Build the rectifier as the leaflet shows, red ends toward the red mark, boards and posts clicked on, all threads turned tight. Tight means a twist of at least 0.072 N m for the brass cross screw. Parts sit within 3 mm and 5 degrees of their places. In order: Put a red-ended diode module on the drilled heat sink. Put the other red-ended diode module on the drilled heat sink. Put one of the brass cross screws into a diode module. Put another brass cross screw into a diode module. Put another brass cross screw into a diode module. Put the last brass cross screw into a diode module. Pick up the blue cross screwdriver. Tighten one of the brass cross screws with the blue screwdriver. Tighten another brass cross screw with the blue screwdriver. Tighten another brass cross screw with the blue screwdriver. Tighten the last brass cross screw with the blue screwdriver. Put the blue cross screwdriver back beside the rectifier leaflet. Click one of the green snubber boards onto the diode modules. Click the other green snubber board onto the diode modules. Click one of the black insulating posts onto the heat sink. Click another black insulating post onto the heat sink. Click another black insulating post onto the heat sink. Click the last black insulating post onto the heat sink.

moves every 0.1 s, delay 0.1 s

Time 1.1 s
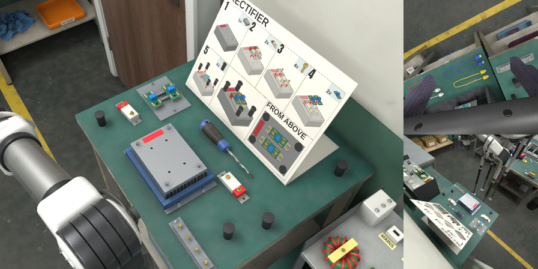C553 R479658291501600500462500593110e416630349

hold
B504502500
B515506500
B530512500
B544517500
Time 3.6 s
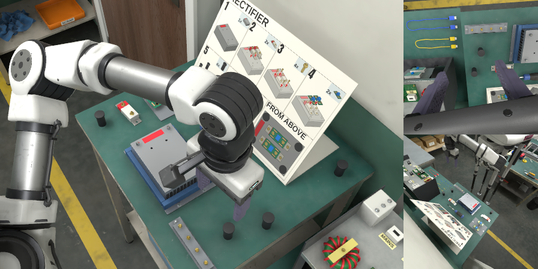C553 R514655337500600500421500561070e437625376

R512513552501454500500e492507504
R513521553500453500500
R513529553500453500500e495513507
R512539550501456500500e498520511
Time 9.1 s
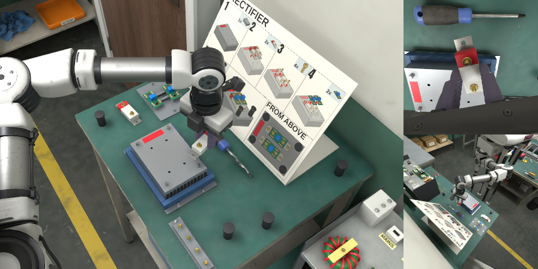C553 R506701395499600500582501443027e417643382

R480501505500453500500e482504497
R480502504500454500500e481504496
R480504502500456500500e482499494
R480504500500459501500
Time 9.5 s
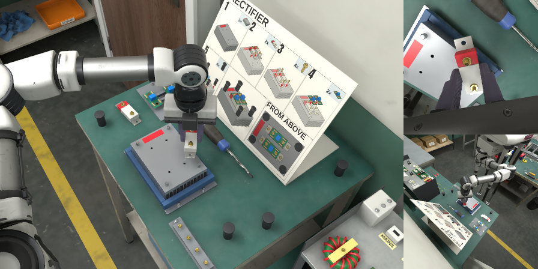C553 R498701397500600500600500504027e409644381

R481505496500465501500e483496493
R484507493500473501500e483509497
R490511493500484500500e487514500
R495512495500493500500e494511501
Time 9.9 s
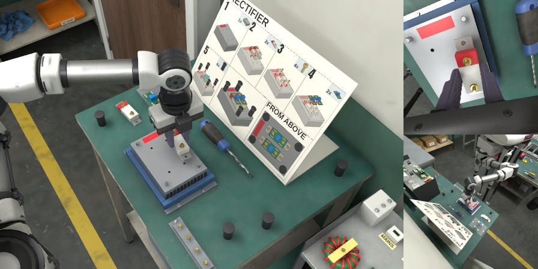C553 R490703396500600500586500551027e402643378

R499508498
hold
hold
hold
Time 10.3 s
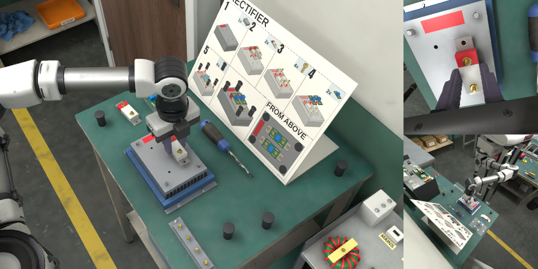C553 R489707395500600500582501557027e401646378

R500501500
R500502500500499499500
R499504500
R499504501
R500504501
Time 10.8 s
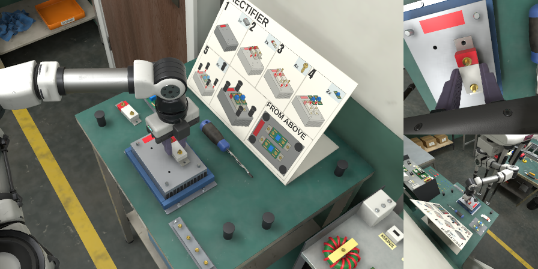C553 R489708395501600500582500557027e400646378

R500503500
R500500500
hold
hold
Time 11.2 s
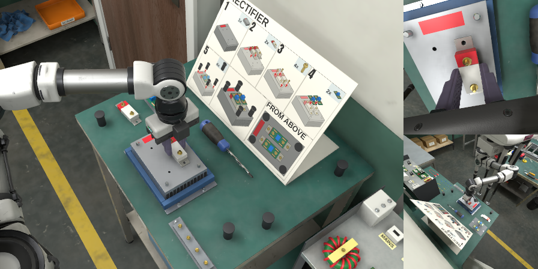C553 R489708395501600500582500557027e400647378

hold
hold
hold
R500500500500500500510
R500500499501500500504
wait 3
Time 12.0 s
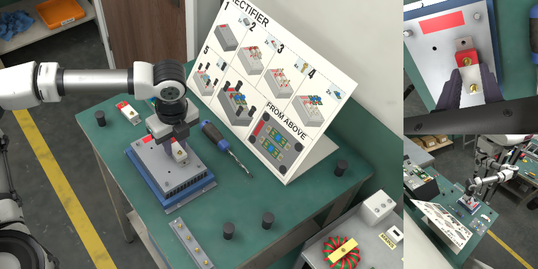C553 R489708395501600501582499557027e400647378

hold
hold
hold
hold
hold
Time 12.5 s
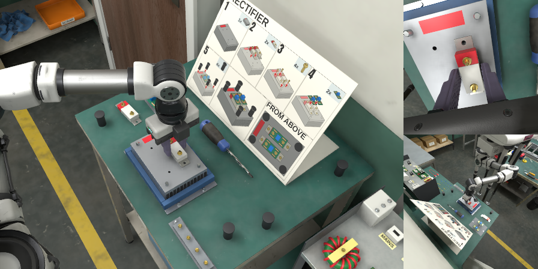C553 R489708395501600500582499557031e400647378

hold
R500495500
R500487500
R499481502500503500500
R497481504499507500500
R494485508499515500500
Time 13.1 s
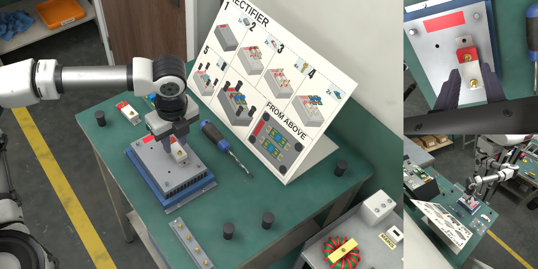C553 R489704395501600501583499556031e400645378

R490490511500523500515
R487493515500532499500
R484495519500540500500
R483497521500544500500
